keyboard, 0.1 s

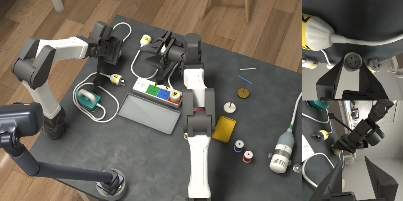R -89 1200 873, -87 14 48, -14 -99 3, 66. L -230 1322 949, 26 78 56, -90 -1 43, 45. Camera 1346, -5 87 49, 100 5 0

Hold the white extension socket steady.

L> x10
